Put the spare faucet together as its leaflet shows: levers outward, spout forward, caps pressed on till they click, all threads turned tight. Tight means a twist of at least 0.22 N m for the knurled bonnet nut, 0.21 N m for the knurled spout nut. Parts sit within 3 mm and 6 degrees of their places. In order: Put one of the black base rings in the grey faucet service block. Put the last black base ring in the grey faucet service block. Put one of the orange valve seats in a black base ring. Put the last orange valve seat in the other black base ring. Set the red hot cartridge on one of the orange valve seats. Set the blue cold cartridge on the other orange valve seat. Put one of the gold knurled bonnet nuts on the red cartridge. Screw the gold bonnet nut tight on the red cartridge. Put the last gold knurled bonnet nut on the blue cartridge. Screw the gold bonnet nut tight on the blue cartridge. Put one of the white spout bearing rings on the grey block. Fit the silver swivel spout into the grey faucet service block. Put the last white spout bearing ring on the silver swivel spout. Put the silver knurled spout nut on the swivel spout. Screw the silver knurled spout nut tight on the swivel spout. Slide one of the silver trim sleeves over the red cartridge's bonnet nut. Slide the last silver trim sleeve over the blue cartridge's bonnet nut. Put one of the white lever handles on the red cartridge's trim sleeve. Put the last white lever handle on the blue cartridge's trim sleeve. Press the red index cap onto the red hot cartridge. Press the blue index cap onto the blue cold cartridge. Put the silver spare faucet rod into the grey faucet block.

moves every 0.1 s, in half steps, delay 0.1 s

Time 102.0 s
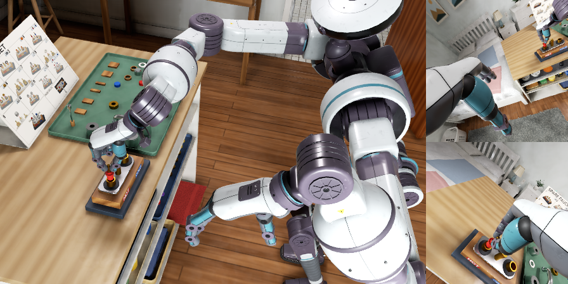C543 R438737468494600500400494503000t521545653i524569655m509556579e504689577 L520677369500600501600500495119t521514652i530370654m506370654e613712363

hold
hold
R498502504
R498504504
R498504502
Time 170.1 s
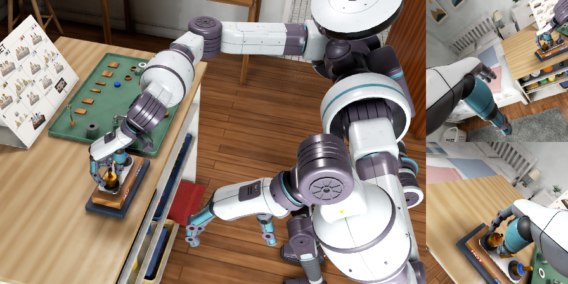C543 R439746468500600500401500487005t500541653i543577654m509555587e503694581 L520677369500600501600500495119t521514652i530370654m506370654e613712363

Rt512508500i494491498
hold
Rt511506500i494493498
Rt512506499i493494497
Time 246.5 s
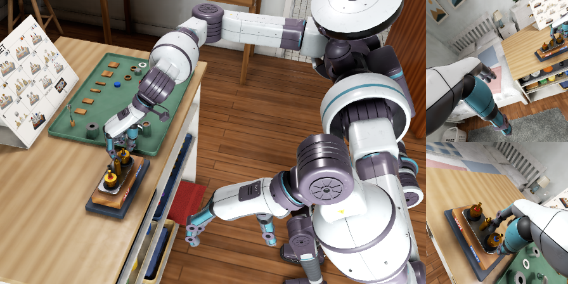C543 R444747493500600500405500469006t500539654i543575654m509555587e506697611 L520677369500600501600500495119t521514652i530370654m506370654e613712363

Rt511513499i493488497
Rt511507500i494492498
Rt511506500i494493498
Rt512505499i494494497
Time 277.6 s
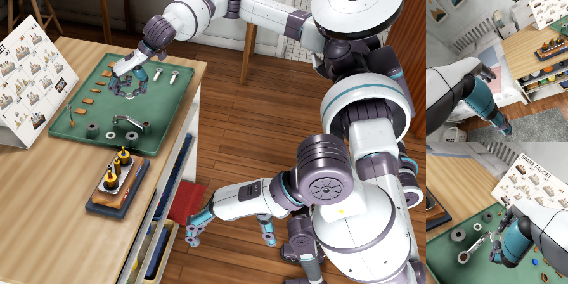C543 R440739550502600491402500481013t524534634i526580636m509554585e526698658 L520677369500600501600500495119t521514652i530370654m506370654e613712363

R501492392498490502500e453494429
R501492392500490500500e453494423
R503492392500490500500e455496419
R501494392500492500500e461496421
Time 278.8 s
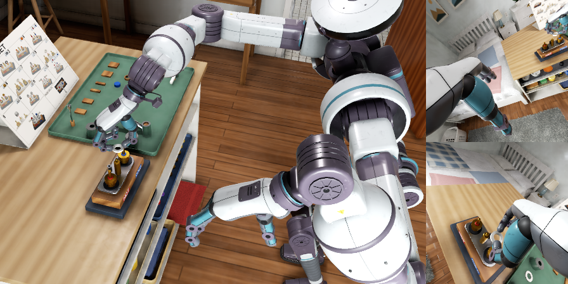C543 R441738483504600491408501462013t524534634i526580636m509554584e505696606 L520678369500600501600500495119t521514652i530370654m506370654e613712363

R500520478
R498516494t500502499i501496499m500500499
Ri500497499m500499501
Rm500499502
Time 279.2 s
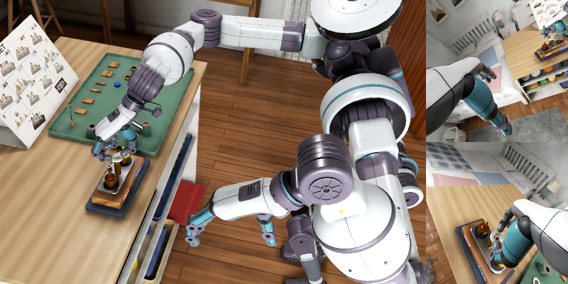C543 R441741480504600491408500461013t524534633i526580636m509555582e504698603 L520677370500600501600500495119t521514652i530370654m506370654e613712363

Rm500500502
Rm500500502
R500500502
R498502504
R498506504
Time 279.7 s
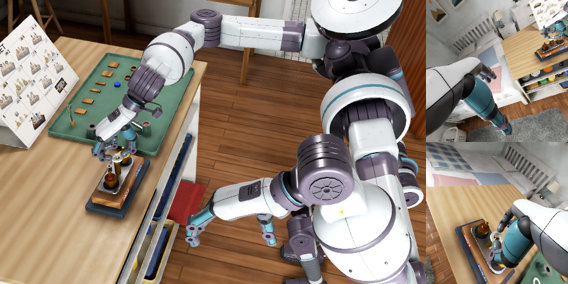C543 R441741481504600491408500461013t524534634i526580636m509554585e504698604 L520677369500600501600500495119t521514652i530370654m506370654e613712363

R500510502
R500512500
R500510500
R500508500
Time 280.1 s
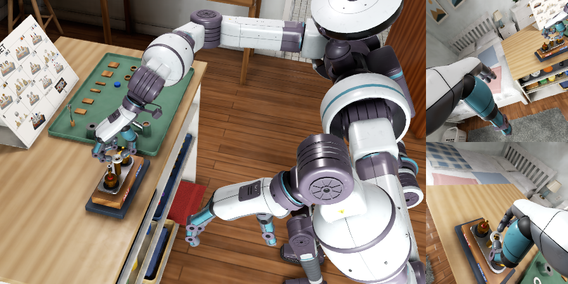C543 R441743481504600491408500461013t524534634i526580636m509554585e504700604 L520677369500600501600500495119t521514652i530370654m506370654e613712363

R500506500
R500504500
R500504500
hold
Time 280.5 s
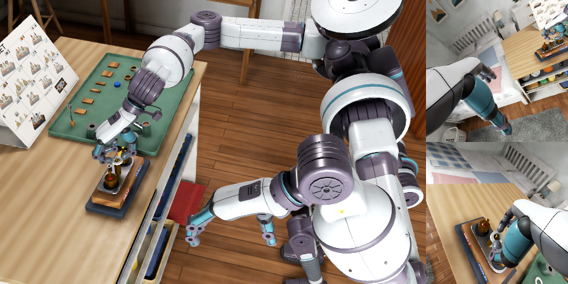C543 R441744481504600491408500461013t524534634i526580636m509554585e504700604 L520677369500600501600500495119t521514652i530370654m506370654e613712363

R500504500
hold
R500504500
hold
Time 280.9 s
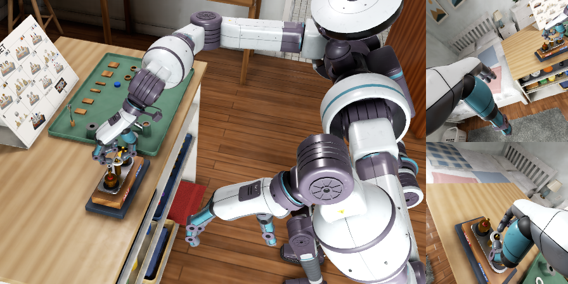C543 R441745481504600491408500461013t524534634i526580636m509554585e504701604 L520677369500600501600500495119t521514652i530370654m506370654e613712363

R500504500
hold
R500506500
R500510500
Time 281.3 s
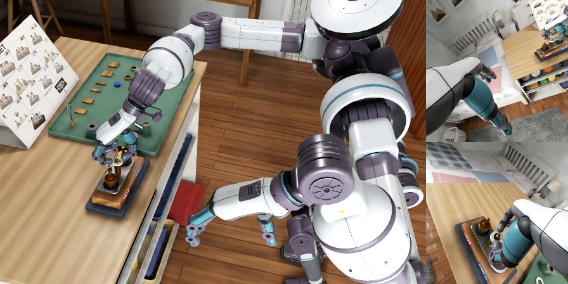C543 R441745481504600491408500461013t524534634i526580636m509554585e505701604 L520677369500600501600500495119t521514652i530370654m506370654e613712363

R500500500t499502499i501496499
Rm500500499
hold
hold
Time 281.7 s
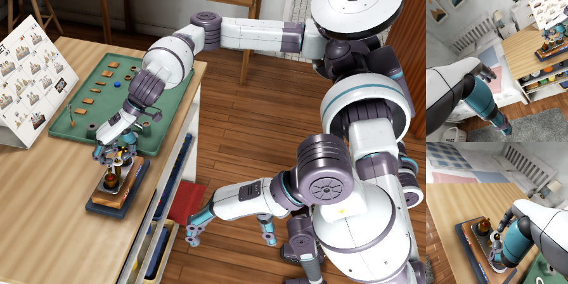C543 R441745481504600491408500461012t524534634i526579635m509554585e505701604 L520677369500600501600500495119t521514652i530370654m506370654e613712363

hold
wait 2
R498498500
hold
R498498498
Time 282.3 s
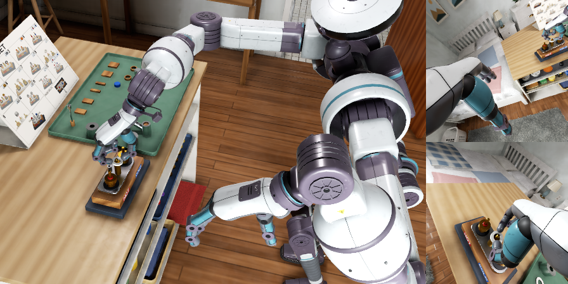C543 R441745481504600491408500461012t524534634i526579635m509554584e504701604 L520677369500600501600500495119t521514652i530370654m506370654e613712363

R498498498
hold
R498500500
R500504500
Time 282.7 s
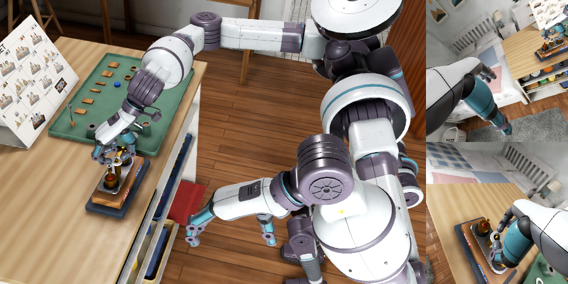C543 R440745481504600491408500461012t524534634i526579635m509554584e504701604 L520677369500600501600500495119t521514652i530370654m506370654e613712363

R500506500
R500500500m500500499
Rt500503499
Rt500503498m500501498
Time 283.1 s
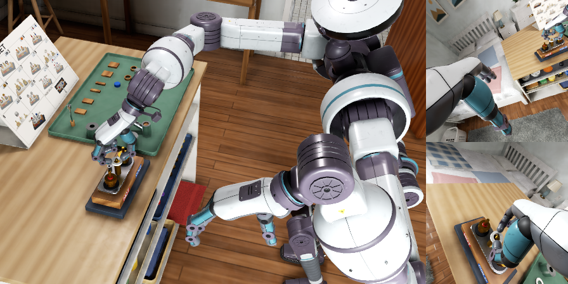C543 R440745481504600491408500461012t524534634i526579636m509554583e504701604 L520677369500600501600500495119t521514652i530370654m506370654e613712363

hold
hold
hold
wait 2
R498502502
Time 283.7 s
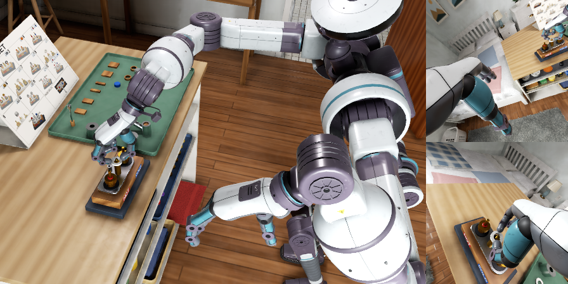C543 R440745481504600491408500461012t524534634i526579636m509555582e504701604 L520677369500600501600500495119t521514652i530370654m506370654e613712363

R496502500
R496504498m500500499
R500504496
R502504496
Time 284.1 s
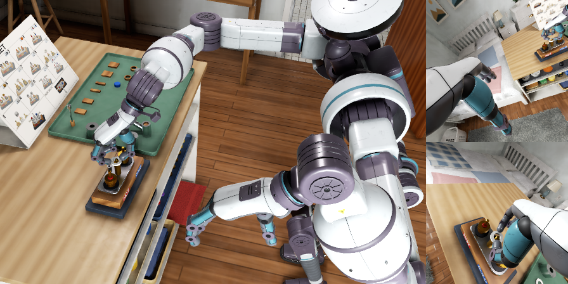C543 R440745480504600491408500461012t524535633i526579636m509555581e504701603 L520677369500600501600500495119t521514652i530370654m506370654e613712363

R504504498
R506502500
R504502502
R502502504
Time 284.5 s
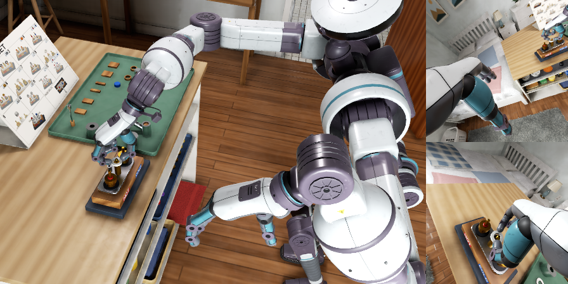C543 R441745480504600491408500461012t524535633i526580636m509555581e504701604 L520677369500600501600500495119t521514652i530370654m506370654e613712363

R498502504
hold
R496500502
R496500500
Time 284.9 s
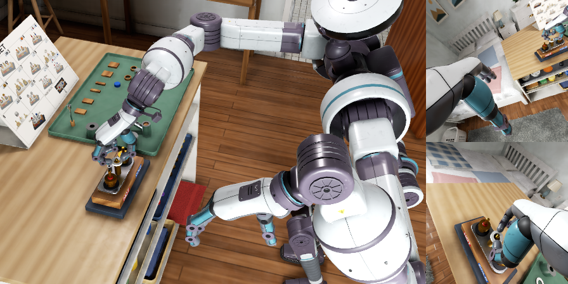C543 R441745481504600491408500461012t524535633i526579636m509555581e505702604 L520677369500600501600500495119t521514652i530370654m506370654e613712363

R496502500
R498502498
hold
R500502498
hold
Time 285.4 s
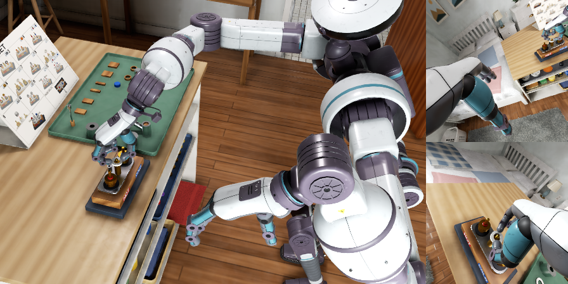C543 R441746481504600491408500461013t524534634i526579636m509555581e504702604 L520677370500600501600500495119t521514652i530370654m506370654e613712363

R498502498500500498500
hold
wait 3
R498502500500500502500
R498504500
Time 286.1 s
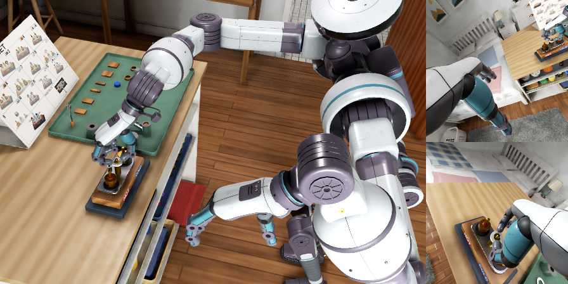C543 R441746481504599491408501461013t524534634i526579636m509555581e504702604 L520677370500600501600500495119t521514652i530370654m506370654e613712363

R498506500
R498508498
R498510498
R498512498
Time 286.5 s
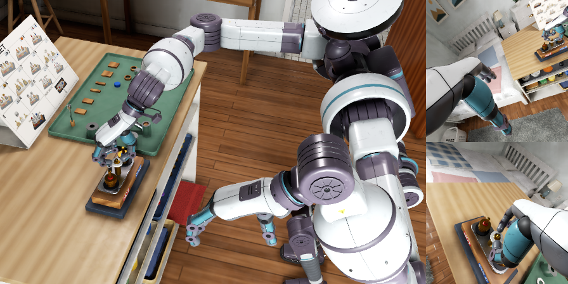C543 R441747481504600491408500461013t524534634i526579636m509555581e505703604 L520677369500600501600500495119t521514652i530370654m506370654e613712363

R498512500
R498512500
R498512500
R498512500
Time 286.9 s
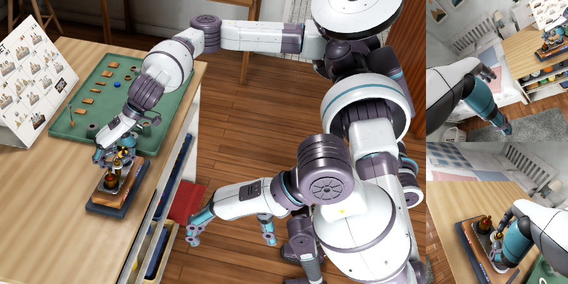C543 R441749481504600491408500461013t524534634i526579636m509555581e505704604 L520677369500600501600500495119t521514652i530370654m506370654e613712363

R498512500
R498512498
R498514498
R498514500
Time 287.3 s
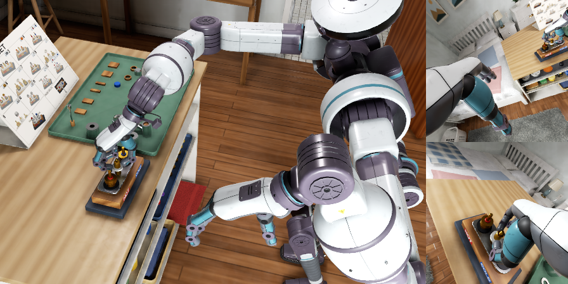C543 R441752481504600491408500461013t524534634i526579636m509555581e505706604 L520677370500600501600500495119t521514652i530370654m506370654e613712363

R498496500
hold
hold
Rt501503498
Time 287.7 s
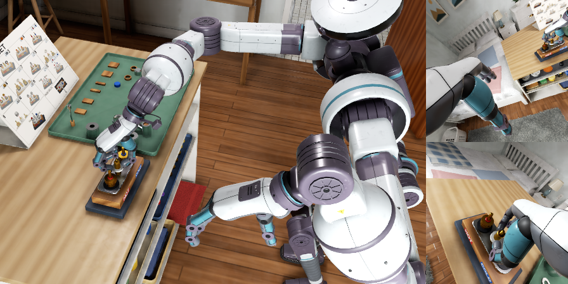C543 R441752481504600491408500461013t524534634i526579636m509555581e505706604 L520677369500600501600500495119t521514652i530370654m506370654e613712363

hold
hold
R500502498
R500506498500502500500
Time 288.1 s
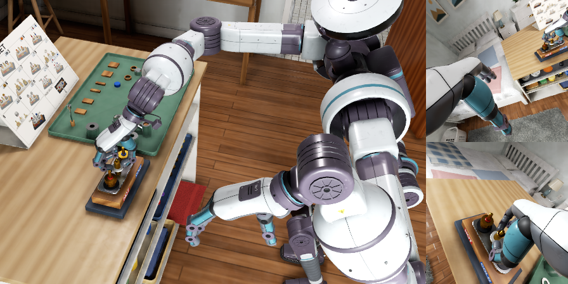C543 R441752481504600491408500461013t524534634i526579636m509555581e505706604 L520677369500600501600500495119t521514652i530370654m506370654e613712363

R500510498
R500514498
R500514500
R500512500
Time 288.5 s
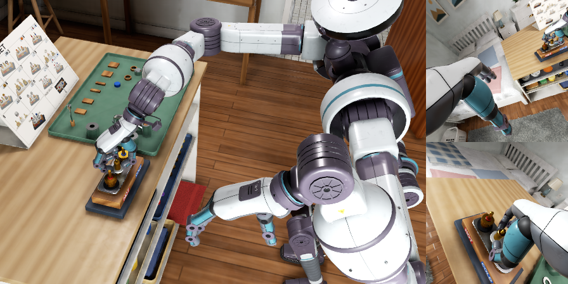C543 R441754481504600491408500462013t524534634i526579636m509555581e505707604 L520677370500600501600500495119t521514652i530370654m506370654e613712363

R500510498
R500508498
R500508498
R498510498
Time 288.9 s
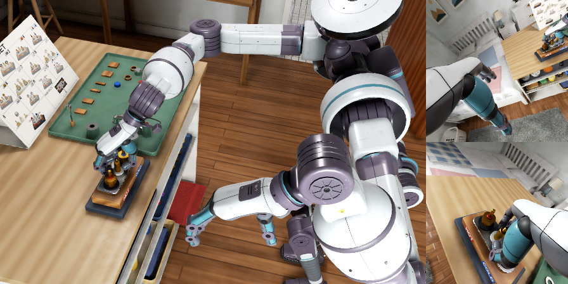C543 R441756481504600491408500462013t524534634i526579636m509555581e505709604 L520677370500600501600500495119t521514652i530370654m506370654e613712363

R498510500
hold
hold
R500502498
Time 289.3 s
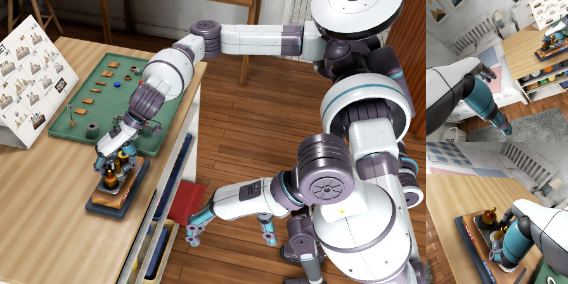C543 R441757481503600491408500462013t524534634i526579636m509555581e505709604 L520677369500600501600500495119t521514652i530370654m506370654e613712363

hold
Rt500502499i500498499
Rt500501500i500499500
Rt500499500i500501500
hold
Rt500498500i500501500
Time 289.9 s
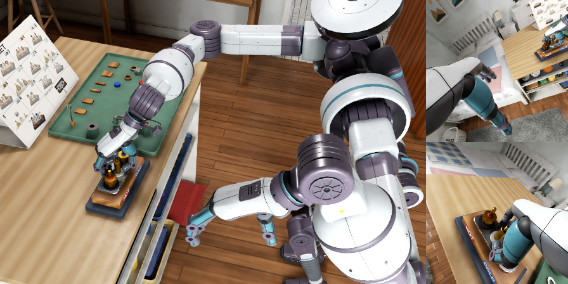C543 R441757481504600491408500462014t524533634i526580636m509555581e505709604 L520677369500600501600500495119t521514652i530370654m506370654e613712363

Rt500498500i500502500m500500501
Rt500494501i499506500
Rt500494500i499508499m500499506
Rt500497499m500500507
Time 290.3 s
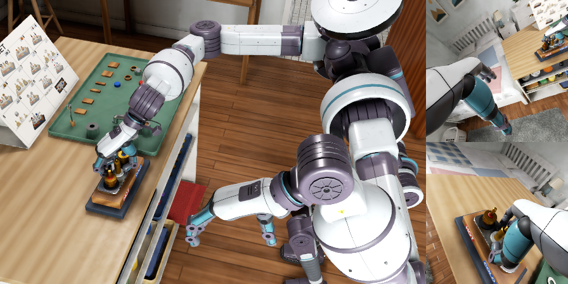C543 R441757481504600491408500462021t524528634i526585636m509555583e505709604 L520677369500600501600500495119t521514652i530370654m506370654e613712363

Rt500500499m500499508
R500496500m500500507
R500486500m500500505
R500472500
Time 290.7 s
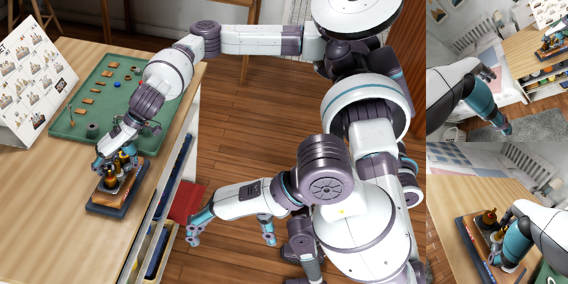C543 R441756481504600491408500462023t524528633i525588635m509554592e505709604 L520677369500600501600500495119t521514652i530370654m506370654e613712363

R500456500e498472502
R500444500e496462498
R498434500e496460496
R500434500e498464498
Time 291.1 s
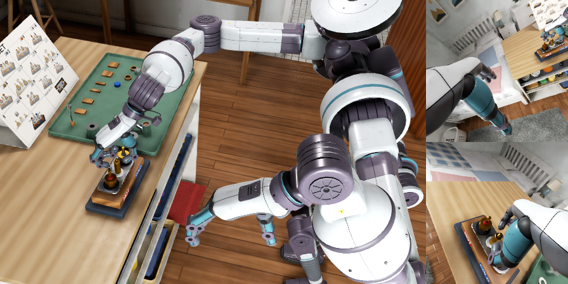C543 R441745481503600491408500462023t524528633i525588635m509555593e504702603 L520677369500600501600500495119t521514652i530370654m506370654e613712363

R500438500e498468496
R500448500e498472496
R500462500
R500478500
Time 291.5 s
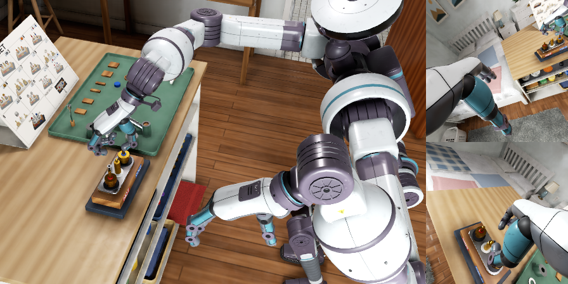C543 R441733481504600491408500462023t524528633i525588635m509555593e504696603 L520677369500600501600500495119t521514652i530370654m506370654e613712363

hold
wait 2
Rt500500501i500501502
Rt500494509i500508511m499501511
Rt501482518i501524519m498515539
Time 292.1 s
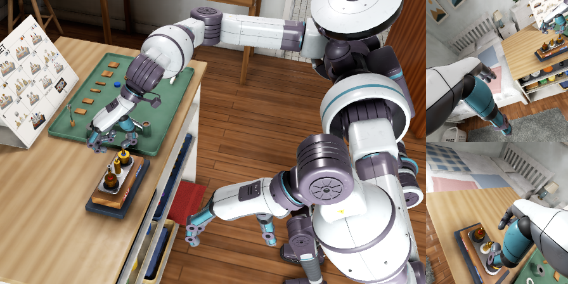C543 R441732481504600491408500462023t524528634i525589636m509555593e504696603 L520677369500600501600500495119t521514652i530370654m506370654e613712363

Rt499468518i506535516m499541555
Rt501469511i505528507m501565547
Rt498475502i507513501m502557524
Rt498488499m502538506
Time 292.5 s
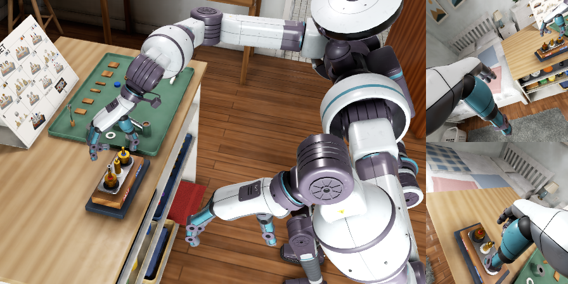C543 R441732481504600491408500462099t524495654i530625654m508603653e504696603 L520677369500600501600500495119t521514652i530370654m506370654e613712363

Rt497494498i503502500m501518500
Ri501504499
hold
hold
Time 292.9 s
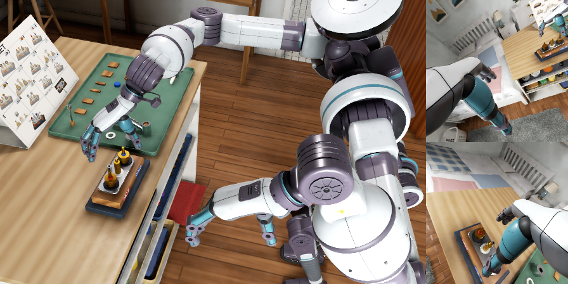C543 R441732481504600491408500462119t522486652i533628654m509630654e504696603 L520677369500600501600500495119t521514652i530370654m506370654e613712363

hold
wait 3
R501498512500492500500t500509502i500494501m500497500
R502496524500484500500t500513502i500491501m500493500
R503496538502474500500t500515502i500488501m500490501
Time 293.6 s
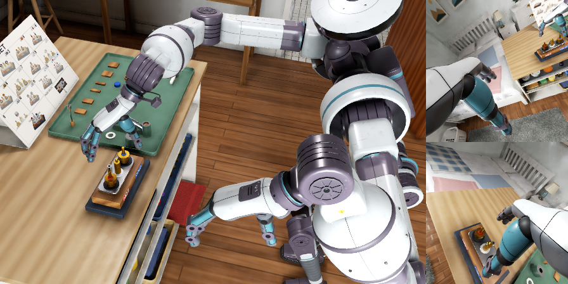C543 R441732482504600491409500458117t521490652i533626654m509629654e505696606 L520677369500600501600500495119t521514652i530370654m506370654e613712363

R507498547502466500500t500513500i500489500m500489500
R508502557502460500500t500511500i500490500m500489500e512512559
R508506563502456500500t500510500i500490500m500489500e516514563
R507506567502454500500t500510500i500489500m500489500e518522561
